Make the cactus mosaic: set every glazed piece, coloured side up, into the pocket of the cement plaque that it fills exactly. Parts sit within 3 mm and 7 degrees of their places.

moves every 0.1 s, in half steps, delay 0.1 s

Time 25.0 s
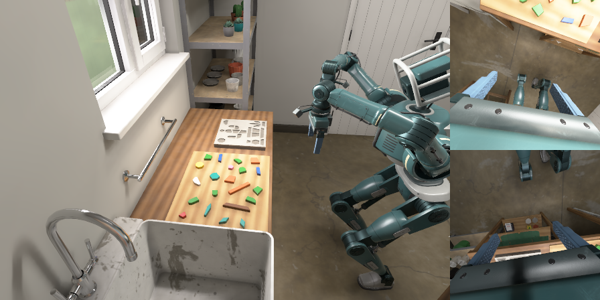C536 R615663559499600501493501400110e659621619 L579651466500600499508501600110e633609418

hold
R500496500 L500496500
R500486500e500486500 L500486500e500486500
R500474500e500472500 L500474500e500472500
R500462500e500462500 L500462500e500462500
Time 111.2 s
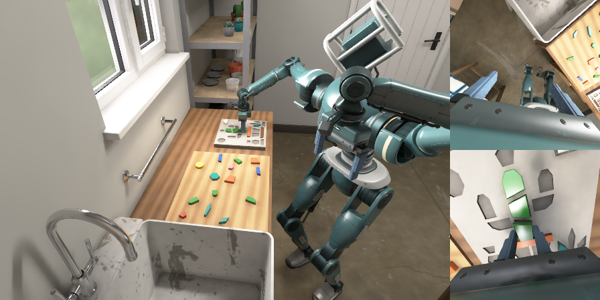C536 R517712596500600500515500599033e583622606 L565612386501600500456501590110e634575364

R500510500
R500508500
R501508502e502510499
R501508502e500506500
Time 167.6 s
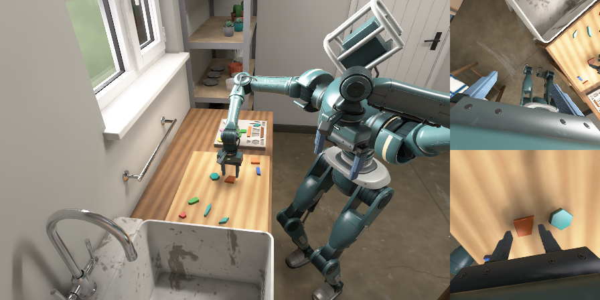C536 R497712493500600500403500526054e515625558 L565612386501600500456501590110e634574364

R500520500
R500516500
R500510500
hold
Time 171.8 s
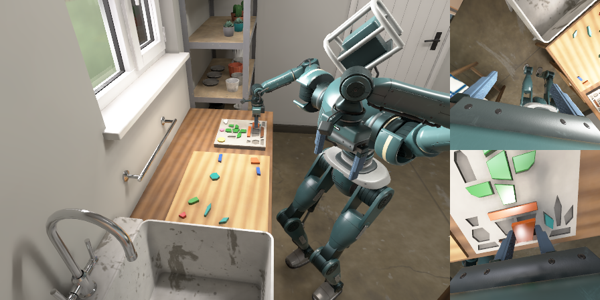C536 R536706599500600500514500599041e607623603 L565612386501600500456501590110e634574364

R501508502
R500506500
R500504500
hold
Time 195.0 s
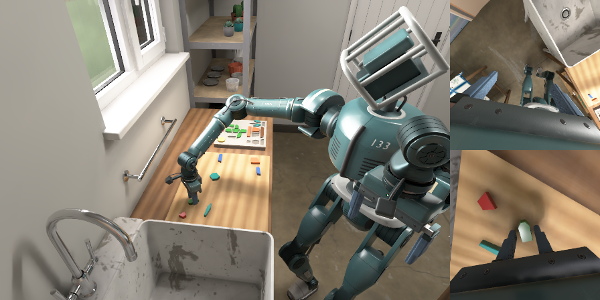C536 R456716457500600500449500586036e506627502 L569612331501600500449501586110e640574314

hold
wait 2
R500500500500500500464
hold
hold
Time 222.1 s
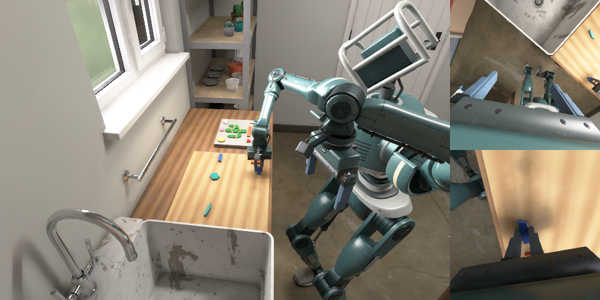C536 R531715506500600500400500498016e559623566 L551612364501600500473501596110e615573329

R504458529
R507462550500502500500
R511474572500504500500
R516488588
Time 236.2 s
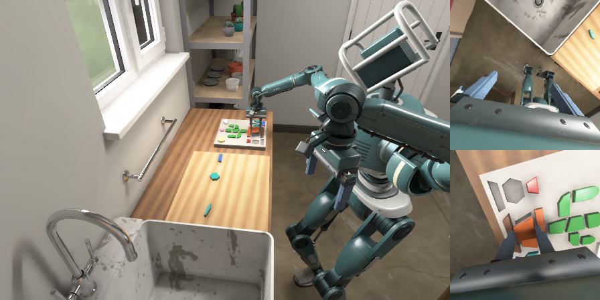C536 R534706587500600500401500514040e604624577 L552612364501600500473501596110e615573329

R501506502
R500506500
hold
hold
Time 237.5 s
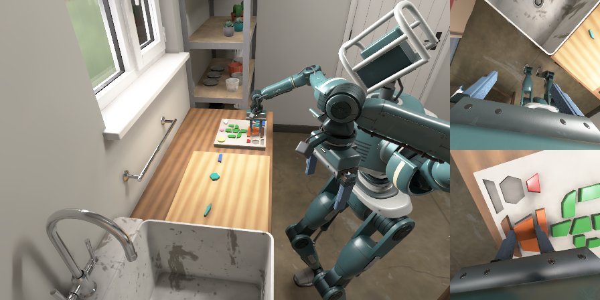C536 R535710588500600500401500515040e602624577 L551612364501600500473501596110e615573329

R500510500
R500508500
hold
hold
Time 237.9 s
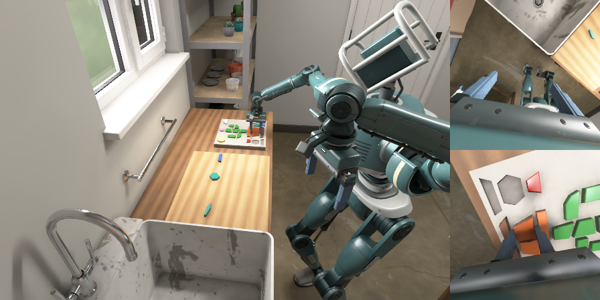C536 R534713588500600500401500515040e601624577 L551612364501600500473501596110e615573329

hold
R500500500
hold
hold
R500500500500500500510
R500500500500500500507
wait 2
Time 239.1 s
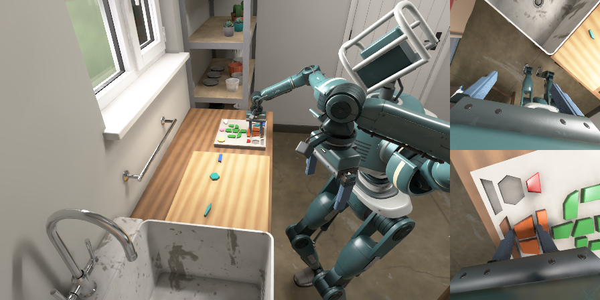C536 R535711588500600500401500515047e602623577 L551612364501600500473501596110e615573329

R478476477500498500500
R464488462
R450496447
R439500436
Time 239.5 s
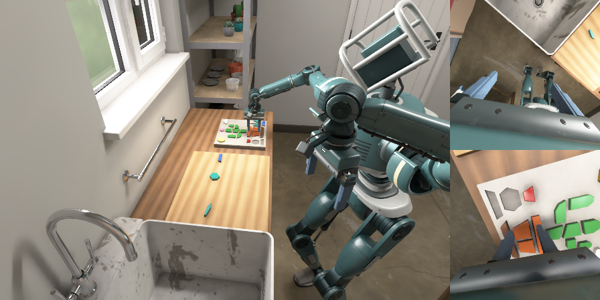C536 R530706583500600500401500514047e600623577 L552612364501600500473501596110e615573328

R430502427500498500500
R424502422
R424500422500498500500
R423500420
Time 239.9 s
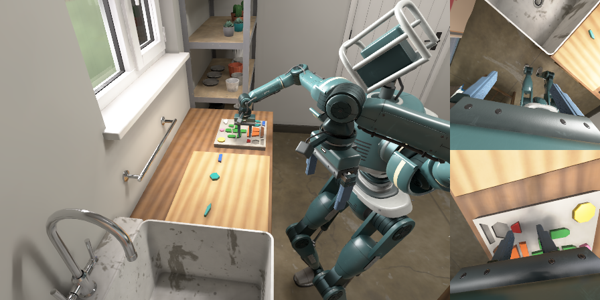C536 R515707567500600500401500513047e584622576 L551612364501600500473501596110e615573328

R423500420498498501500
R423500420
R428500427
R434500432500498500500
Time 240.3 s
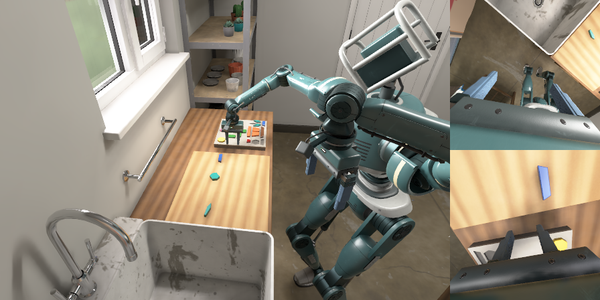C536 R499706550500600500401500512047e565620569 L551612364501600500473501596110e615573328

R445502444e438496461
R456506455e451496464
R471510472
R482514483
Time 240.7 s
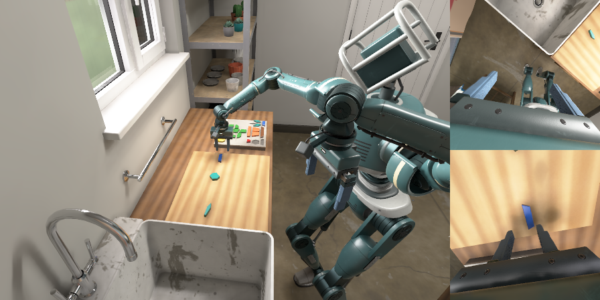C536 R486707537500600500401500511047e551620560 L551612364501600500473501596110e615573329

R491510492
R498506497
hold
R500502500
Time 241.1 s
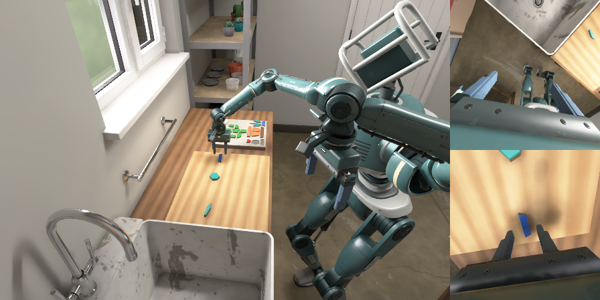C536 R484709535500600500401500511047e547621558 L551612364501600500473501596110e615573329

hold
hold
hold
R500506500500498500482
R497514500500496500500
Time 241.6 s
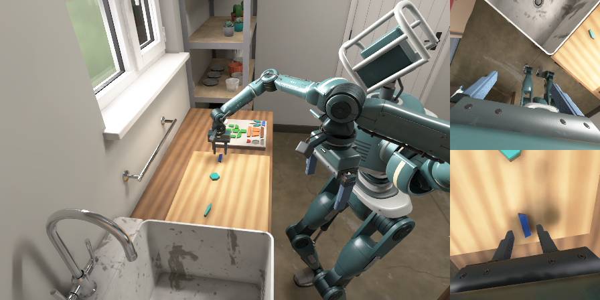C536 R484709535500600500401500511047e547621558 L552612364501600500473501596110e615573329

R497520500
R499524498500498500500
R500524500
R500520500
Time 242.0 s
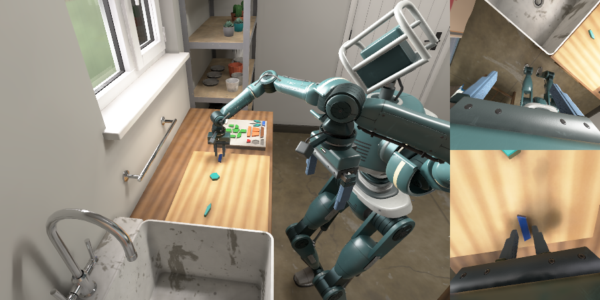C536 R484713534500600500400500509029e546622556 L551612364501600500473501596110e615573329

R500514500
R500508500
R500504500
R500502500
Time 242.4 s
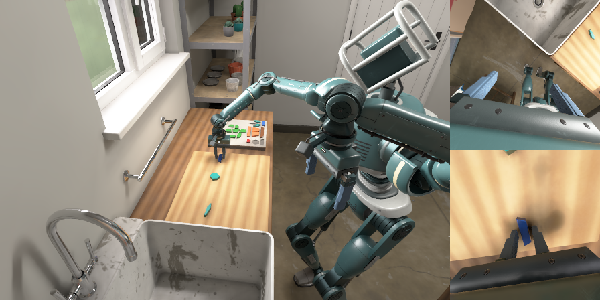C536 R484717534500600500400500509029e545624555 L551612364501600500473501596110e615573329

hold
hold
R500500500500500500471
hold
hold
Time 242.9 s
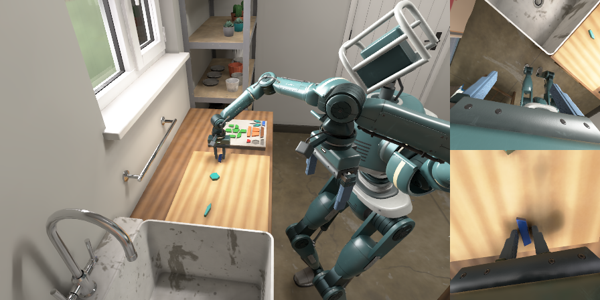C536 R484717534500600500400500509027e545624555 L552612364501600500473501596110e615573329

hold
R500498500
R500488500
R501476502
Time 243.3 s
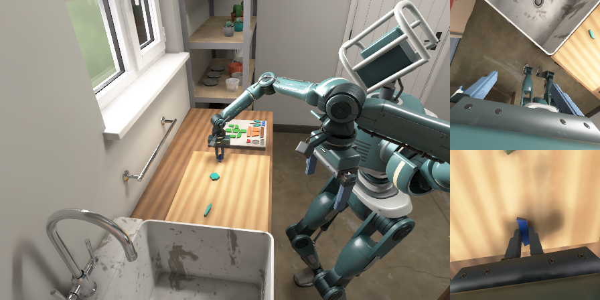C536 R484717534500600500400500509016e545624555 L551612364501600500473501596110e615573329

R508466504
R516458508
R532458516
R546464525500502500500
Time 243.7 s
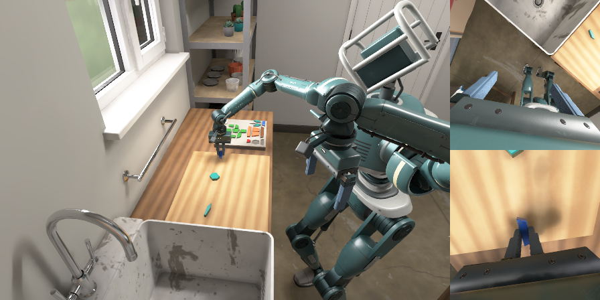C536 R485710535500600500400500509016e549621559 L551612364501600500473501596110e615573329

R561478534
R573492540500502500500
R581500544
R585500546499502498500
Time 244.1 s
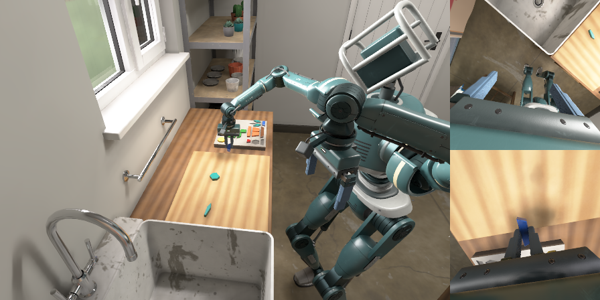C536 R496705541500600500400500510016e563620568 L551612364501600500473501596110e615573329

R586500548499504498500
R585500546e598512524
R585500546502502499500e599518518
R585500546502504499500
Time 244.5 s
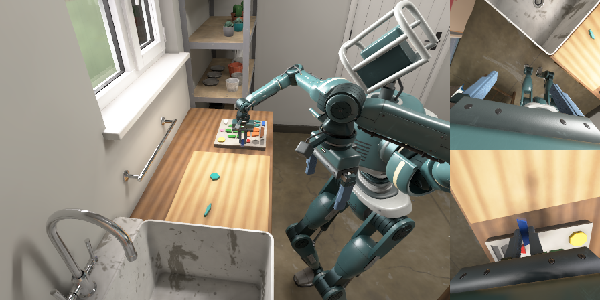C536 R516705553500600500401500512016e583622575 L551612364501600500473501596110e615573329

R581500544
R573500540
R560502533500502500500
R546502525
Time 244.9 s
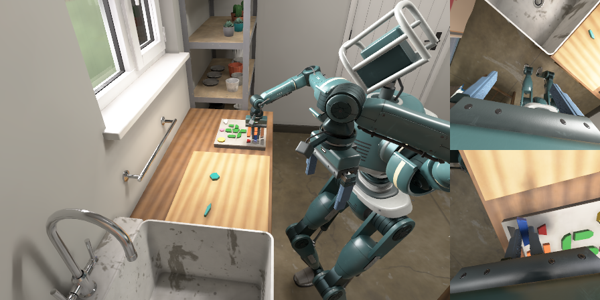C536 R534705562500600500401500514016e603624577 L552612364501600500473501596110e615573329

R533506518e534506495
R520508510
R509510506
R505508504
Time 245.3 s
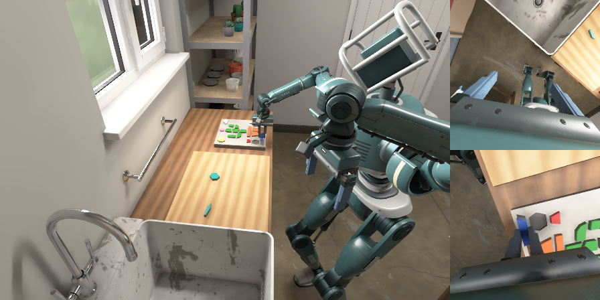C536 R541706567499600500401499515016e612625576 L552612364501600500473501596110e615573329

R501506502
R500506500
hold
hold
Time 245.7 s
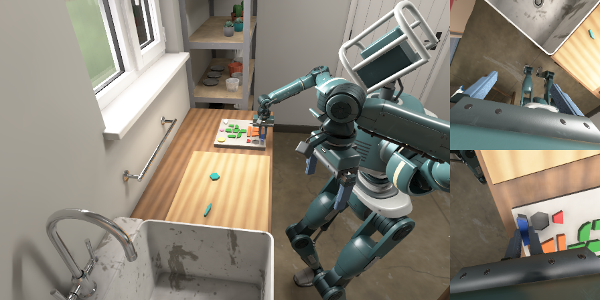C536 R542708567500600500401500515016e612624576 L552612364501600500473501596110e615573329

hold
R500500500
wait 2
R500506500
R500514500
R501516502
R501516502500498500500
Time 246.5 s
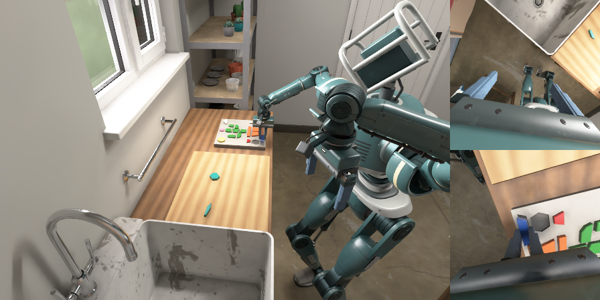C536 R542709567500600500401500515016e611624576 L552612364501600500473501596110e615573329

R500514500
R500512500
R500510500
R500510500
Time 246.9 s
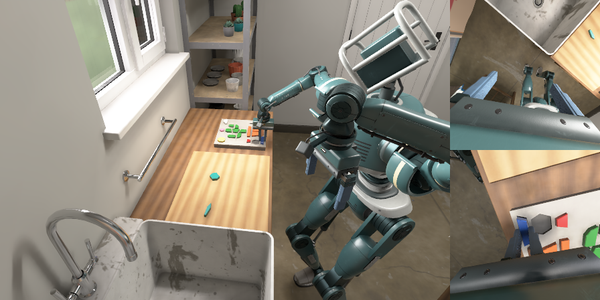C536 R542713567500600500401500514016e610624576 L551612364501600500473501596110e615573329

R500508500
R500506500
R500504500
R500504500
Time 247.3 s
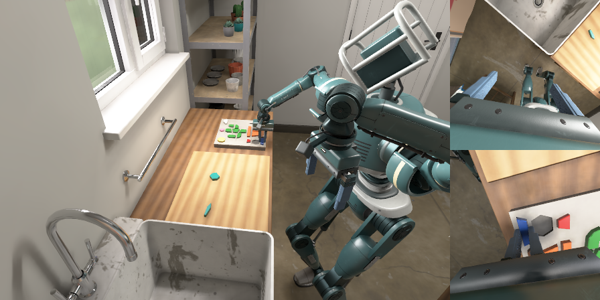C536 R542714567500600500401500514016e609624576 L551612364501600500473501596110e615573329

hold
hold
R500502500500500500521
hold
hold
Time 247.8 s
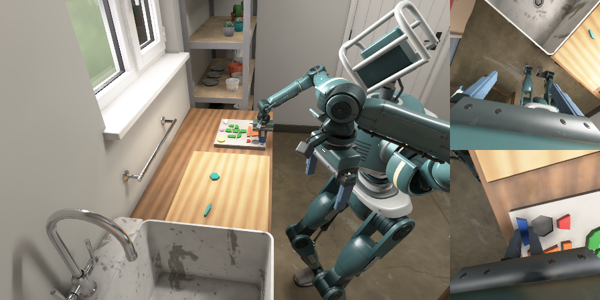C536 R542715567500600500401500514016e608624576 L552612364501600500473501596110e615573329

hold
hold
hold
R500494500
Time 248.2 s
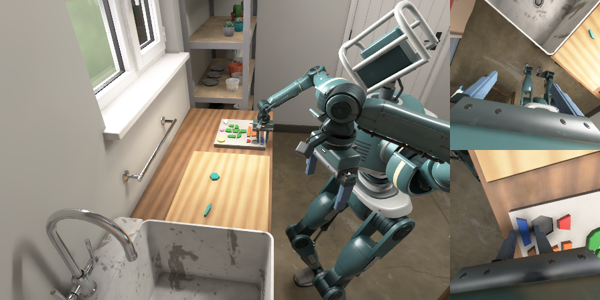C536 R542715567500600500401500514037e608624576 L552612364501600500473501596110e615573329

R500482500
R498470497e513504498
R492460489500502500500e509502498
R479464478500506500500e491500502
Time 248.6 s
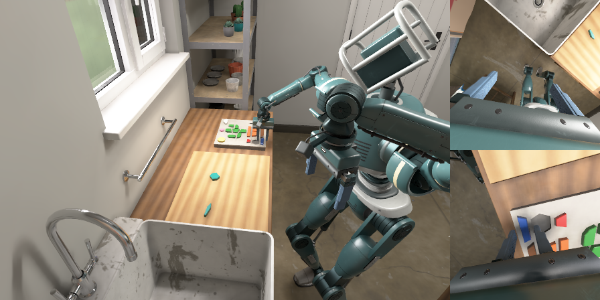C536 R542710567500600500401500514037e610624576 L552612364501600500473501596110e615573329

R466482465500508500500e465502504
R452494449500510500500e441504504
R439500436500512500500
R433502428500514500500
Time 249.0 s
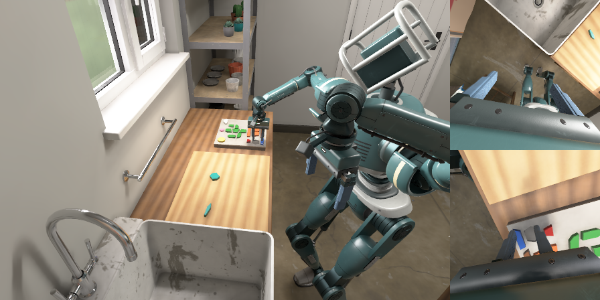C536 R533706558500600500402500521037e604625577 L552612364501600500473501596110e615573329

R427500422500516500500
R426500421500516500500
R426500418500516500500
R427500420500516500500
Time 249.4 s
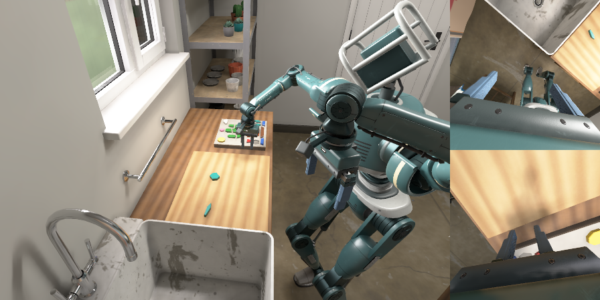C536 R518706541500600500405500532037e581622575 L552612364501600500473501596110e615573329

R424500419498516501500
R426502421498516501500e400486450
R426500421500516500500e404486442
R426498421501516502500e412488433
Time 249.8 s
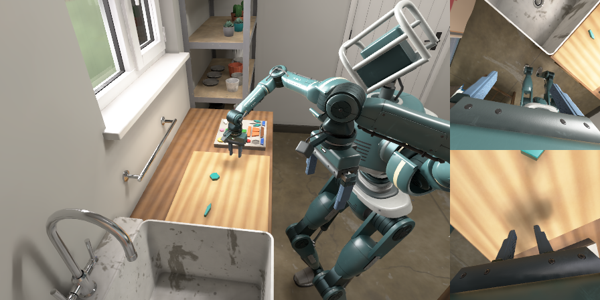C536 R502706523500600500410500543037e558620566 L551612364501600500473501596110e615573329

R426500421501516502500
R428500424498514501500
R437500432498512501500
R448504444498512501500
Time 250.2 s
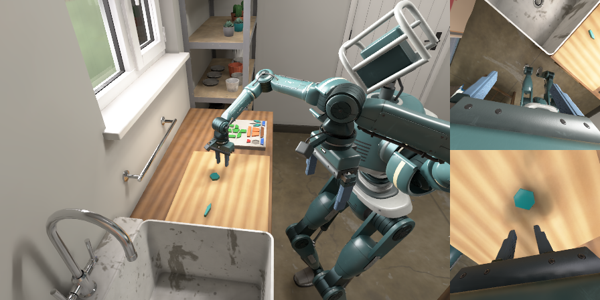C536 R486706506500600500415500553037e540619551 L551612364501600500473501596110e615573329

R460508457500510500500
R473512470501506502500
R482512483
R491510492
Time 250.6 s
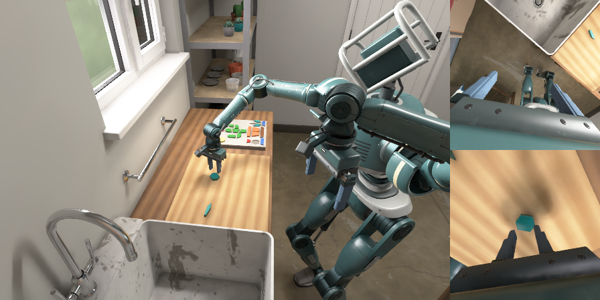C536 R478708498500600500419500558037e532621540 L551612364501600500473501596110e615573329

R496508498
hold
hold
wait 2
R500502500500500500519
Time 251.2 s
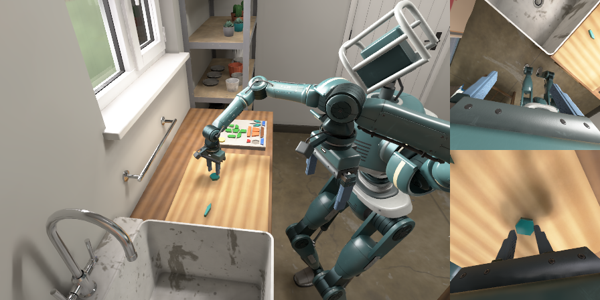C536 R477710497500600500419500558037e531622538 L552612364501600500473501596110e615573329

R501506502
R501508502
R501510502500498500500
R501516502
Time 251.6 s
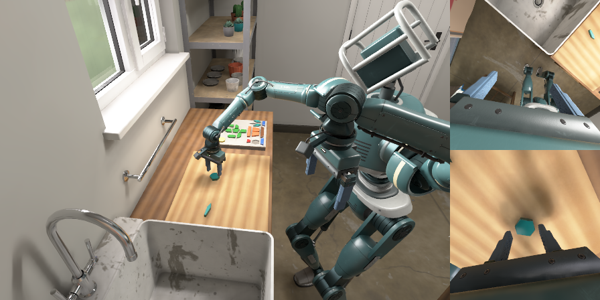C536 R477711497500600500419500558056e531622538 L552612364501600500473501596110e615573329

R501522502500498500500
R501524502
R500522500
R500514500
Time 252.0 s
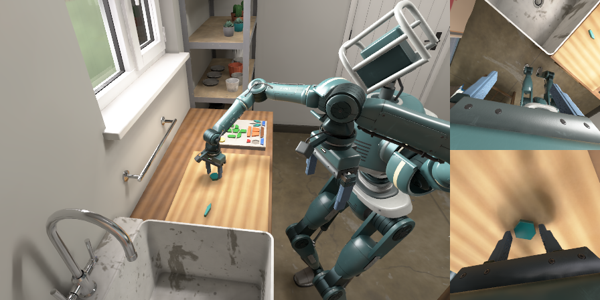C536 R478715498500600500418500557056e531624537 L551612364501600500473501596110e615573329

R500508500
R500504500
hold
hold
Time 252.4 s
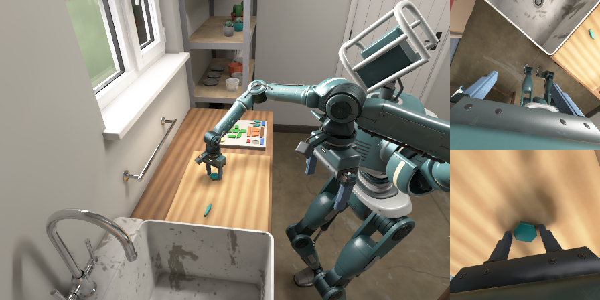C536 R478717497500600500418500557056e531626537 L552612364501600500473501596110e615573329

R500500500500500500460
R500500500500500500460
R500500500500500500460
R500500500500500500460
R500498500500500500490
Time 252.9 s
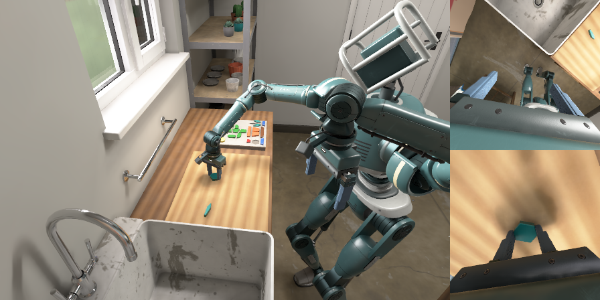C536 R478717497500600500418500557043e531626537 L552612364501600500473501596110e615573329

R500488500500500500490
R501476502500500500490
R506464508500502500500
R512458516500504500500e515470526
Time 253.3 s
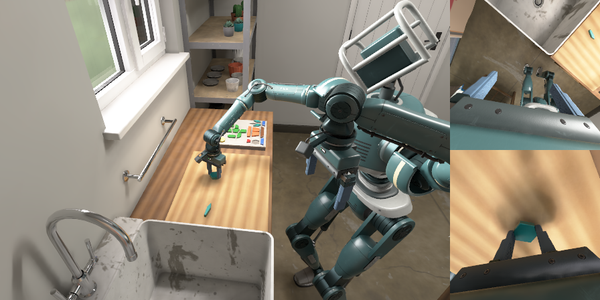C536 R478716497500600500418500557043e531624538 L551612364501600500473501596110e615573329

R524458532500508500500
R538464547499514498500
R552478563499518498500
R560492577500520500500
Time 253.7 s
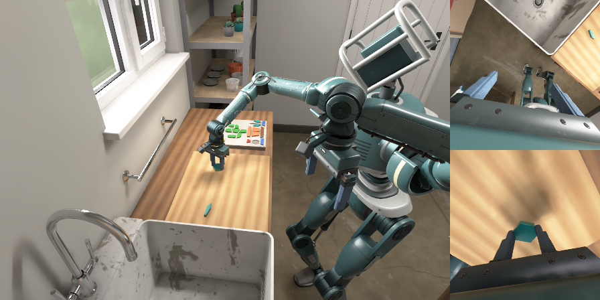C536 R483706504500600500422500562043e537619546 L551612364501600500473500596110e615573328

R566500585502524499500
R568500584502524499500
R570498587500524500500
R570500587499524498500
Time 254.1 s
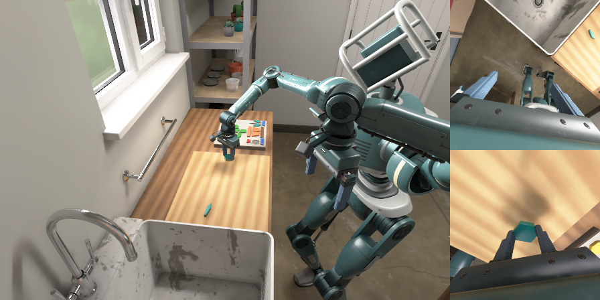C536 R497705522500600500433499575043e553618562 L551612364501600500473500596110e615573328

R569500588500524497500
R568500587502524499500
R570500587500524500500e606522531
R570500587500524500500e605528524
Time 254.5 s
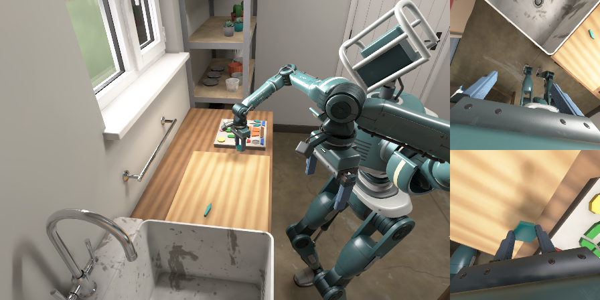C536 R512705541500600500448500586043e574621573 L551612364501600500473500596110e615573328

R566500581500524500500
R559500576502520499500
R550500563502516499500
R536502548502514499500
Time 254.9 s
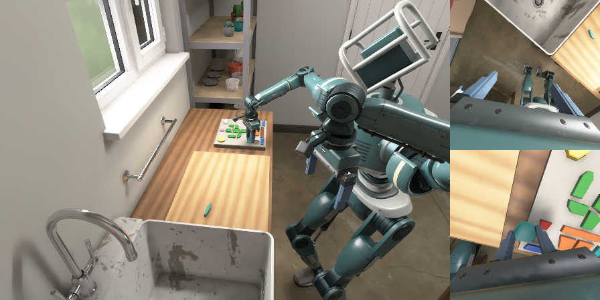C536 R526705559500600500464500593043e596625577 L552612364501600500473501596110e615573329

R525506534500510500500
R517508522500506500500
R508508511
R504508505
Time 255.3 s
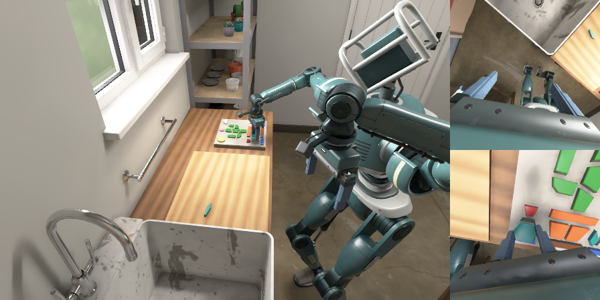C536 R533706567500600500471500596043e603626577 L552612364501600500473501596110e615573329

R501508502
hold
R500502500
hold
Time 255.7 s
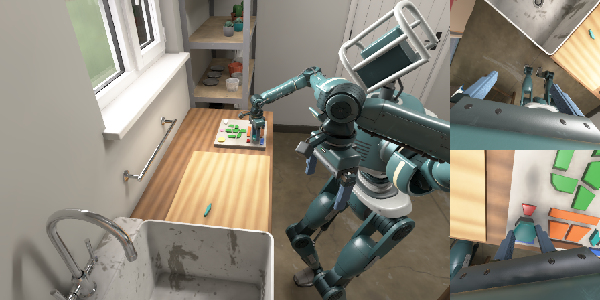C536 R533708568500600500471500596043e603625577 L551612364501600500473501596110e615573329

hold
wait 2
R499508498
R499514498
R500518500e497508500
